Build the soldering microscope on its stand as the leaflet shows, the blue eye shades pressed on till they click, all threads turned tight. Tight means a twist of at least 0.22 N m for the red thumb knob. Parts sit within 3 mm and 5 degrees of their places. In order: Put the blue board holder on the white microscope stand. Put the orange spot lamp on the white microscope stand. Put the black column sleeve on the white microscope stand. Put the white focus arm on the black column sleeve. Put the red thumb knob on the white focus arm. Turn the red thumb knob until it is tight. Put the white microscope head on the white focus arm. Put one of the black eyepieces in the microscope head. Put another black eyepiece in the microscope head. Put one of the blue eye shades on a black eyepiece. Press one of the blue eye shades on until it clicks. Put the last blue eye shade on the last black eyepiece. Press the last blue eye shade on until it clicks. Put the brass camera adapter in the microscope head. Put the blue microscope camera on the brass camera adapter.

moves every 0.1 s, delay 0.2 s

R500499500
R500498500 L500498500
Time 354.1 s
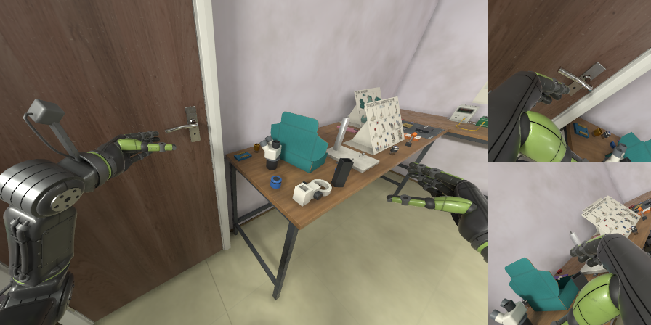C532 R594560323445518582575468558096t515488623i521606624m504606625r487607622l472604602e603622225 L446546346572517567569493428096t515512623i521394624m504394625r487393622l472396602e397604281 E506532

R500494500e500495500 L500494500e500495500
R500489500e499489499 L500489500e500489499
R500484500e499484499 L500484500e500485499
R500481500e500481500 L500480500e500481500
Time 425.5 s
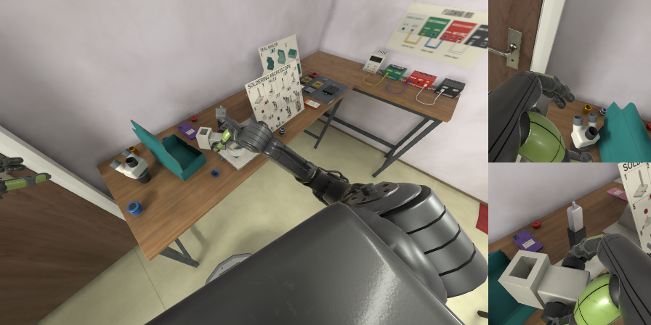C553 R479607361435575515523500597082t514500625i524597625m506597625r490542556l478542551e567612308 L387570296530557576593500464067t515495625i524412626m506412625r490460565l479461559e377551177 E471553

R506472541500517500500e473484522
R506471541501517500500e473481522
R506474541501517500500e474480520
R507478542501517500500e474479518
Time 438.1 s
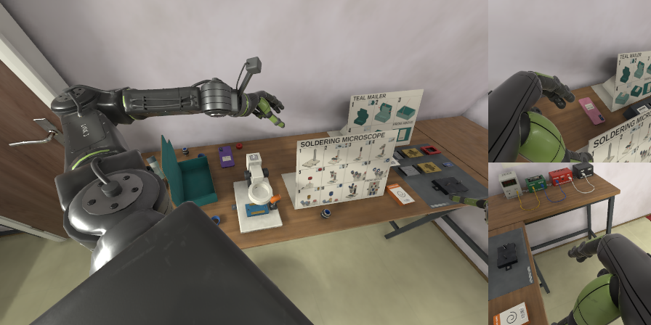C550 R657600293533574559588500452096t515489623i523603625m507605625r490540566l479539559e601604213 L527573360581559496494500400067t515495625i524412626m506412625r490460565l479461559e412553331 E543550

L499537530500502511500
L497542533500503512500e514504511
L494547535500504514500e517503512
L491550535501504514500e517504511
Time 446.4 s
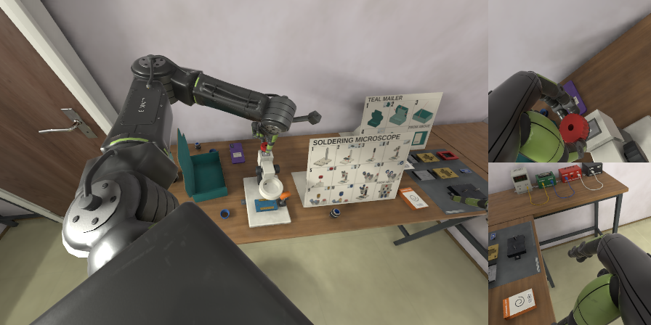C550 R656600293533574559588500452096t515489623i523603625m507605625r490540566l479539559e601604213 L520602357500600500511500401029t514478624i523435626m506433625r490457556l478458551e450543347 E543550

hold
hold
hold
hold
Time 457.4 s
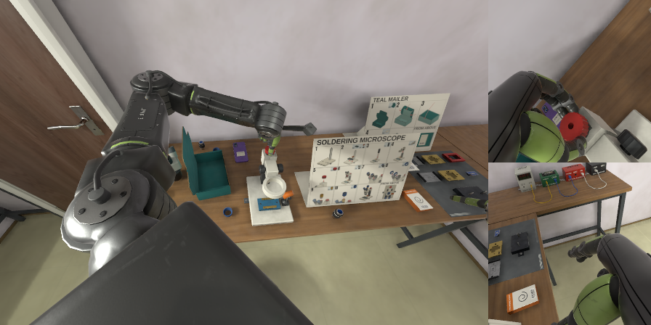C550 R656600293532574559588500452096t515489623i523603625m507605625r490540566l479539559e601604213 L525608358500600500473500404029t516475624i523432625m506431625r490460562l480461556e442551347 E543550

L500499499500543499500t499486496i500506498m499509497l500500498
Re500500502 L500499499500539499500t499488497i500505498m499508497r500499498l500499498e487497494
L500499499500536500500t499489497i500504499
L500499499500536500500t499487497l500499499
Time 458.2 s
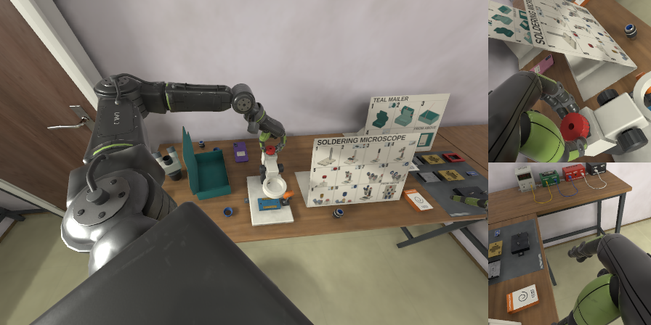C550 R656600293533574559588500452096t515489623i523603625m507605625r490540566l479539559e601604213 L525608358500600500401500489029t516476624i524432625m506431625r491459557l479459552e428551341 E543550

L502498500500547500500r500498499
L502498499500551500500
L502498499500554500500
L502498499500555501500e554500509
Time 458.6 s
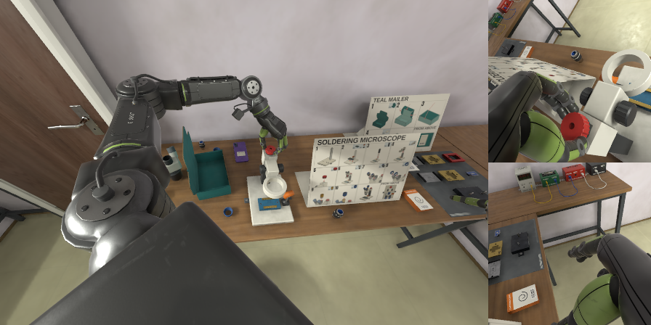C550 R657600293533574559588500452096t515489623i523603625m507605625r490540566l479539559e601604213 L525608359501600501417500556029t517476624i523432625m506431625r490458556l478458551e439553346 E543550

L503498499500555501500
L503498499500555501500t496484496i500507499m500509498
Re500500501 L502498498501555501500e548494499
Re500500501 L502498498501555501500t495486496m500510497e542482496
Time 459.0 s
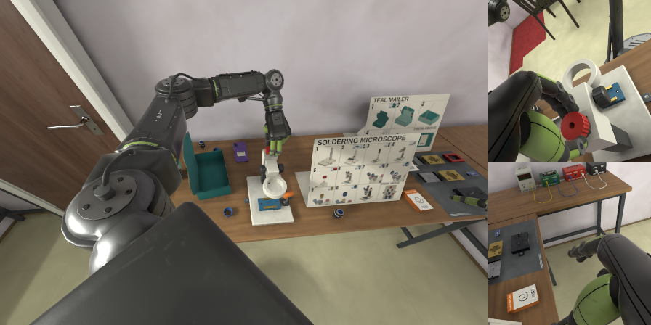C550 R657600293533574559588500452096t515489623i523603625m507605625r490540566l479539559e601604213 L525608358501600500485500599029t517475624i523431625m506431625r490457556l478458551e460555349 E543550

L502498498501546501500t495488497i499506498m500509497e533480496
L502498498501525501500t495490498i499505499m500508498
Lt496491498i499504499
L502498498500501501500t496491498
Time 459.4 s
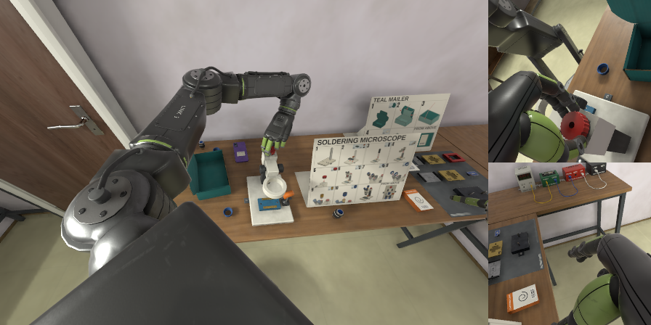C550 R656600293533574559588500452096t515489623i523603625m507605625r490540566l479539559e601604213 L525608358502600500559499581029t516475624i524431625m507430626r490457556l478458551e475549348 E543550

Lt496492498i499504499m499507498
Lt497493498
L502498497t498496499i500502500m500504499
Lt500499500i500501500m500501500
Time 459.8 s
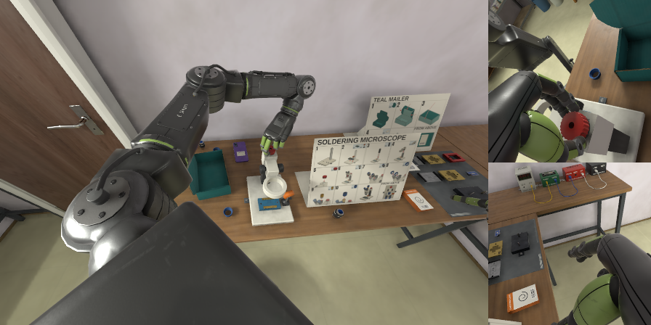C550 R656600293533574559588500452096t515489623i523603625m507605625r490540566l479539559e601604213 L525608359501600500564500577030t515475624i524431625m507429626r490457556l478458551e477548348 E543550

L502498497501499500500t500502500i500498500m500498500
L501498497501498500500t500504500i500496500m500497500
L501499497500497500500t500507500i500493500m500493499r500501501l500501501
L500499498500495500500t500506500i499494500m500495499r500501502
L499499499500485500500i499497500m500498499r500502506l501502505
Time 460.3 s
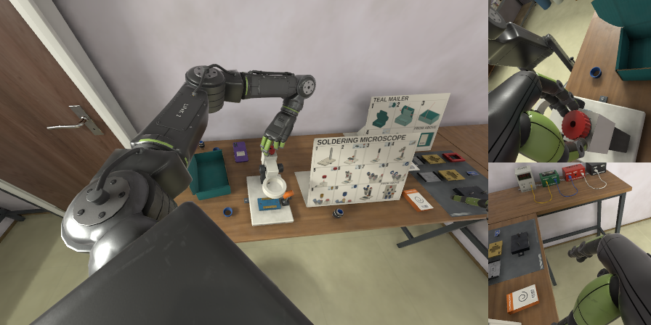C550 R656600293532574559588500452096t515489623i523603625m507605625r490540566l479539559e601604213 L525608358501600500562499578037t515478624i524427625m507426626r490457556l478458551e476548348 E543550

L498499499500466500500r500501504l501501504e486502503
L498499499500451500500r500501507
L499499498500446500500l501501503
L498499498499445499500r500501503e455502500
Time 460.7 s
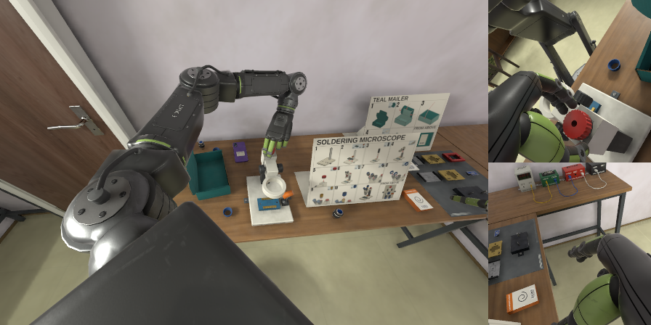C550 R656600293532574559588500452096t515489623i523603625m507605625r490540566l479539559e600604213 L525608358501600500539499592045t515483624i524423625m507422625r490459561l479460555e472549349 E543550

L499498498499445499500r500500501l500501502
L499498498500445499500r500500501l500500502
L500499498500445499500e453495490
L500498498500447499500
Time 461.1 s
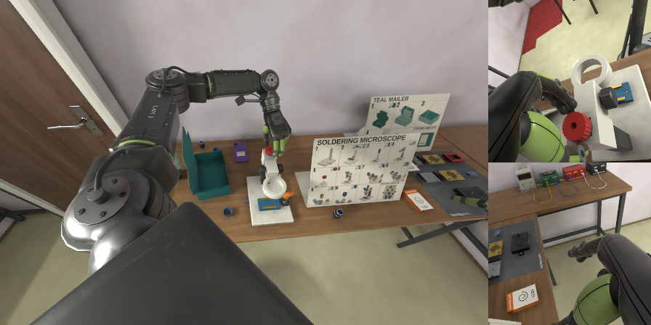C550 R656600293532574559588500452096t515489623i523603625m507605625r490540566l479539559e601604213 L525608358500600500449500586045t515483624i524423625m507423625r490460565l479461558e453550349 E543550

L500498498500453499500
L500499498500458499500e476492490
L500498498500462499500
L500498498500465499500
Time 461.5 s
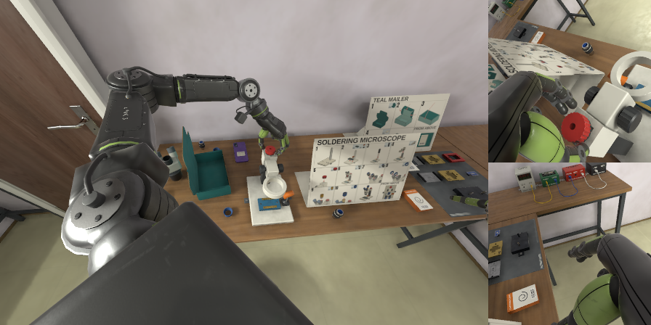C550 R656600293533574559588500452096t515489623i523603625m507605625r490540566l479539559e601604213 L525608359500600501404500527045t515483624i524423625m507423625r490460566l479461559e434548344 E543550

L500499498500466500500
L500499498500466500500
L500499499500465500500e500506501
L500499499500465500500e505513504
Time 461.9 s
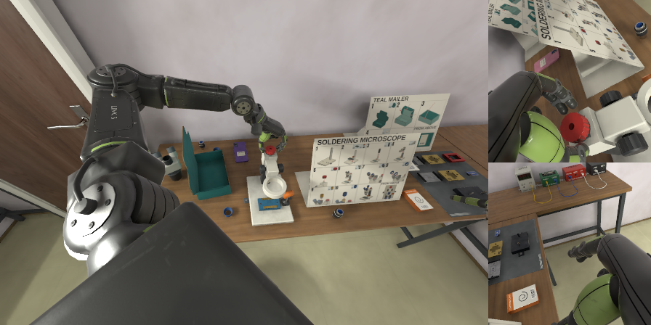C550 R656600293533574559588500452096t515489623i523603625m507605625r490540566l479539559e601604213 L525608358500600500403501474045t515483624i524423625m507423625r490460566l479461559e428545341 E543550

L501498499500473499500
L501498500500486499500
hold
hold
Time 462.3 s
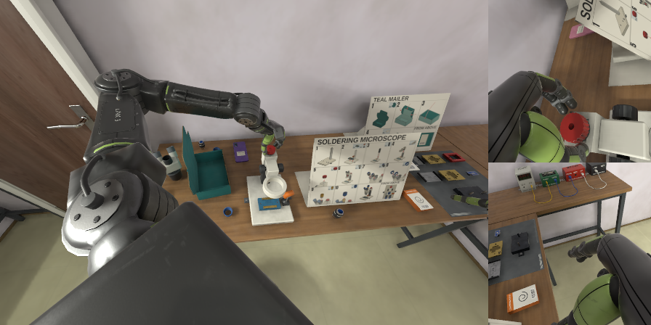C550 R656599293533574559588500452096t515489623i523603625m507605625r490540566l479539559e601604213 L525607358501600500422501437045t515483624i524423625m507423625r490460566l479461559e429548342 E543550

hold
Re499500501 L500498498500479500500t500495500i500505500m499505500e513509506
L500498498500458500500
L500499499500451500500i500505500m500505500
L500499500501452500500t500496500i500505500m500505500
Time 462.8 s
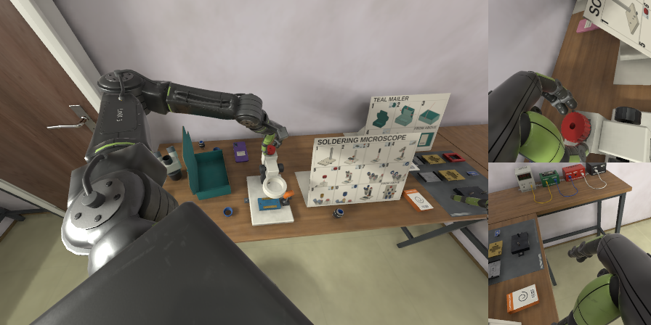C550 R656599293533574559588500452096t515489623i523603625m507605625r490540566l479539559e601604213 L525607358501600500434500425043t515482624i524424625m507424625r490460566l479461560e432550343 E543550

L500499499501467501500
L500499498500486501500t500499500i500501500m500500501
L499499498t501495499i500502499m500503499r500500499l500500499
L499499498500502500500t501488497i499506498m500507497r500500497l500500498
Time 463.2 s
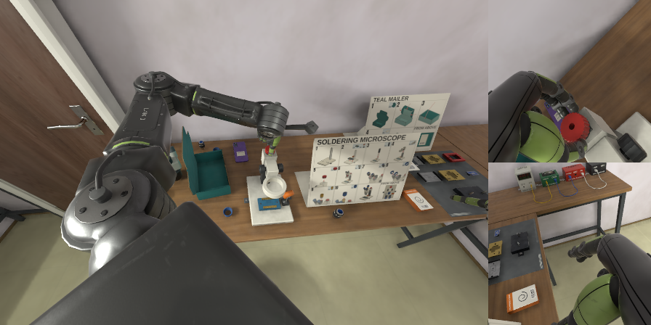C550 R656600293532574559588500452096t515489623i523603625m507605625r490540566l479539559e600604213 L525608358501600500492501400033t515478624i524431625m506430625r490460566l479461560e447551348 E543550

L499499499500506500500t502483496i499509498m500510496l501500497
L499499499500510500500r500500497
L500499498500526500500t501483496i499509498m500510497r500500497l501499497e476498494
L500499498500544500500t499486497i499507499m500508498r500500497
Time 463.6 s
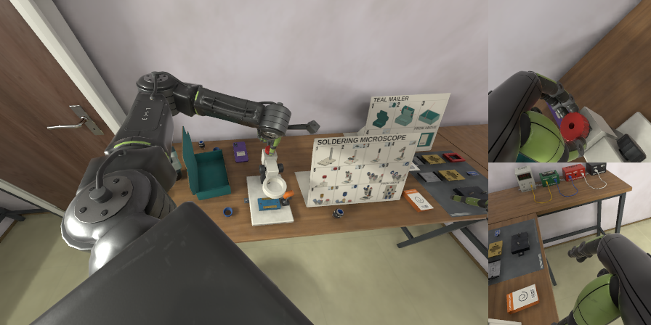C550 R656600293532574559588500452096t515489623i523603625m507605625r490540566l479539559e601604213 L525608358501600500490500400030t516476624i523432625m506430625r490460564l479461557e447551348 E543550

L500499498501548500500t499488497i499506499m500507498r500500497l500500498
L500499498501545500500t500486497m499508498r500500497l500500498
L500499498500543500500i499507498l500500498
L500499498499540500500r500499498l500499498
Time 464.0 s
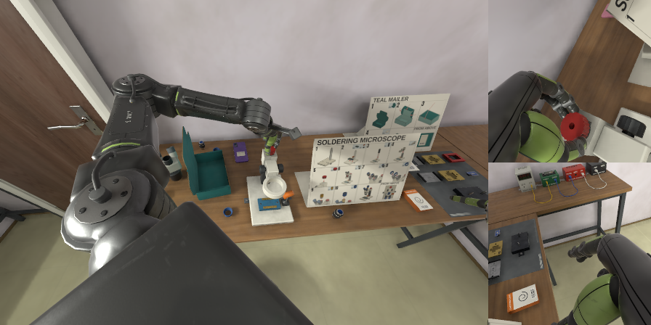C550 R656600293533574559588500452096t515489623i523603625m507605625r490540566l479539559e601604213 L525608358500600500440500420030t516476624i523432625m507430625r490460560l479460554e434552344 E543550

Re500500501 L500499499500538500500t500487497i500506498r500499498e495497497
L500499499500537499500
L500499499500537499500t499488497i500504499m501506498r499499499l500499499
L501499499501537500500
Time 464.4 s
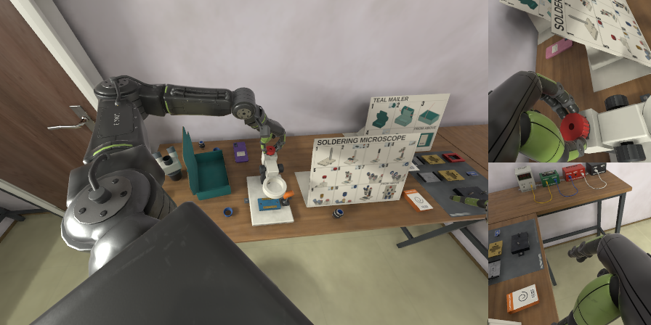C550 R656600293532574559588500452096t515489623i523603625m507605625r490540566l479539559e601604213 L525608358500600500405500470029t516476624i523433625m505431625r490459558l479460552e427551341 E543550

L501499499501541500500r500499499l500499499
L501499499500546500500t499487497i499505499r500498499
L501499499500550500500
L501498499500552500500
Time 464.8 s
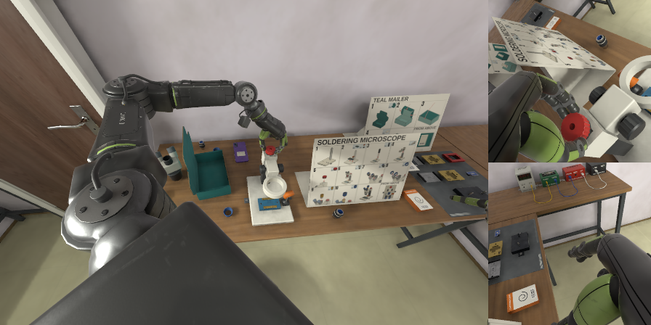C550 R657600293533574559588500452096t515489623i523603625m507605625r490540566l479539559e601604214 L525608359500600501404500526030t516477624i524433625m507431625r490458557l478459551e432552343 E543550

L501498499501554500500e551501512
L501499499501555501500
L501498499501556501500
L501498499501555501500e553498502
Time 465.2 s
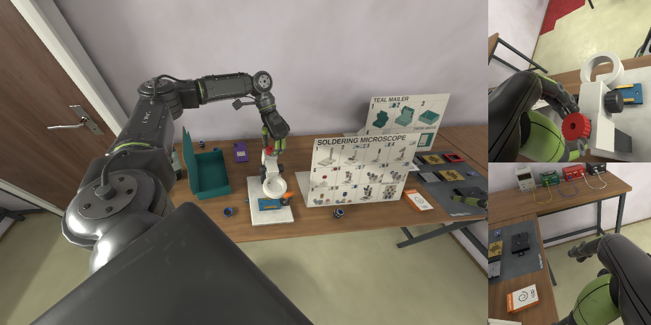C550 R657600293533574559588500452096t515489623i523603625m507605625r490540566l479539559e601604213 L525608358502600500450501586030t517476624i524432625m507431625r490457556l478458550e450554348 E543550

L502499499501555501500e546491498
Re500499499 L502499499501555501500t496488498e541483496
L501498498501542502500t496488497i499507498m499507497e530483496
L501498498501520502500t496488497m499508497
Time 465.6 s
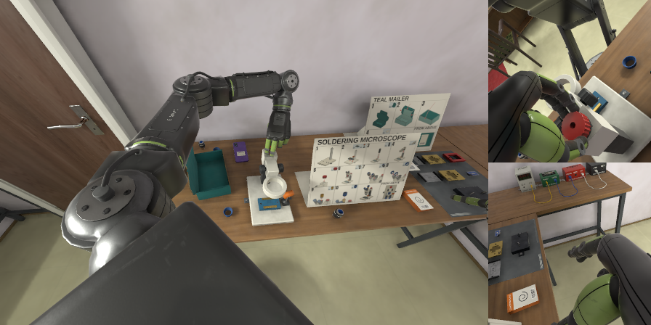C550 R656600293533574559588500452096t515489623i523603625m507605625r490540566l479539559e601604213 L525608358502600500520500598030t517476624i524432625m507431625r490457556l478458550e470553349 E543550

Li499507499
Lt496489497
L501498498501501500500
hold
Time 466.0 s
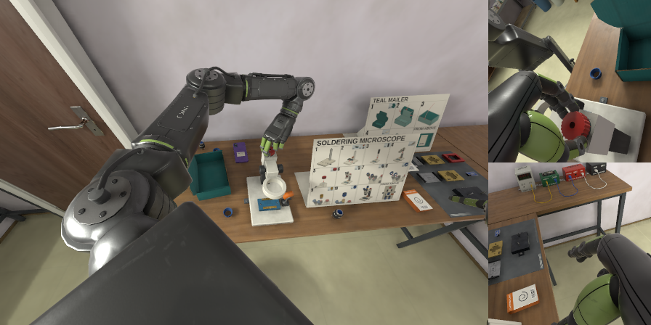C550 R656601293532574559588500452096t515489623i523603625m507605625r490540566l479539559e601605213 L525609358501600499564500577029t517475624i524431625m506430625r490457556l478458550e476549348 E543550

hold
Lt498495499i499503499m500504499
L501498498501499500500t500501500i500501500m500501500
L501498498501498500500t500502500i500498500m500498500
L501499498501497501500t500504500i500496500m500496500
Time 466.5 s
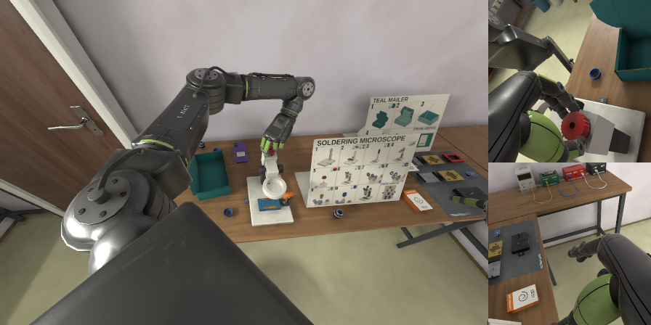C550 R656601293533574559588500452096t515489623i523603625m507605625r490540566l479539559e601605213 L525609358501600499564500577030t516476624i524431625m506430625r490457556l478458550e477549348 E543550

L501499498501495501500t499507500i500492500m500493500r500501502l500501501
L500498498500490500500t499505500i499493500m500495500r500500504l501502505
L498498499500473500500i499496500r500501505l500501504e489502502
L498499499500455500500i500499500r500501503l501502504
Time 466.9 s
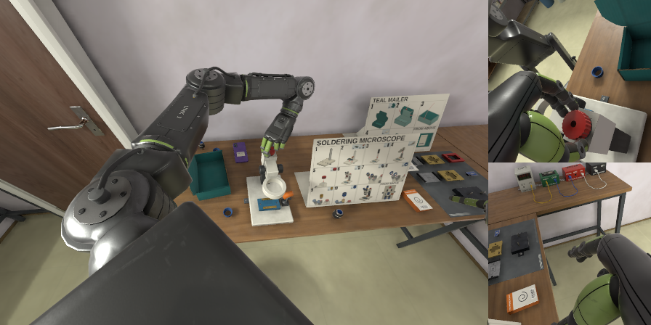C550 R656601293532574559588500452096t515489623i523603625m507605625r490540566l479539559e600604213 L525609358501600500560499580039t516480624i524426626m506426625r490457556l478459551e476550348 E543550

L498499499500447500500i500501500r500503504l500501504e463503502
L498499499500445500500l500501504
L499499499500445499500r500501503e453499498
L499499498500445499500r500500502
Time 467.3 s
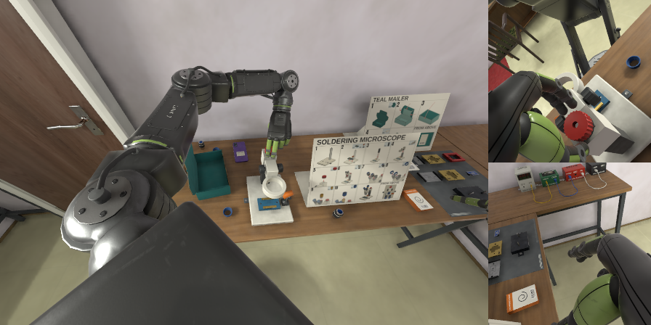C550 R656600293532574559588500452096t515489623i523603625m507605625r490540566l479539559e601604213 L525608358501600500505500600045t515483624i524422626m506423625r490459562l479461556e465550349 E543550

L499498498500444499500
L499498498500446499500r500500501
L499499498500451499500e464493488
L500499498500458499500
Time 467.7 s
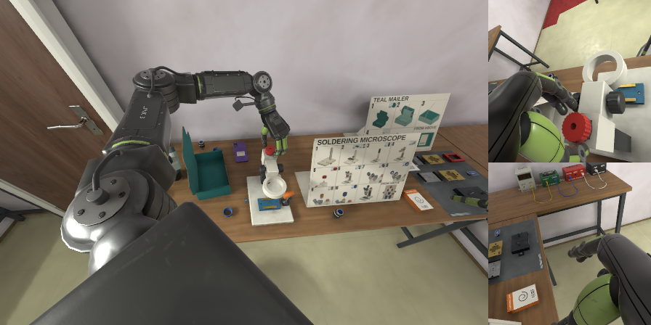C550 R656600293532574559588500452096t515489623i523603625m507605625r490540566l479539559e601604213 L525608358500600501429500570045t515483624i524423626m506423625r490460565l478461559e443550347 E543550

L501498498500461499500
L500499498500464500500
L500499498500466500500e493494496
L500499498500466500500
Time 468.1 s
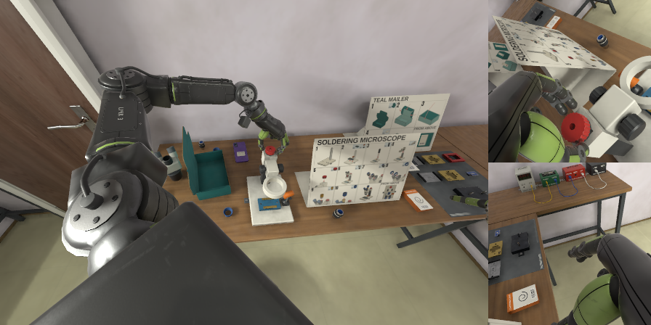C550 R656600293533574559588500452096t515489623i523603625m507605625r490540566l479539559e601604213 L525608358501600500401500510045t515483624i524423626m506423625r490460565l478461559e430547342 E543550

L500498499500465500500e501504501
L500499499500465500500e503510503
L500499499500469499500e507511504
L501498499501482499500
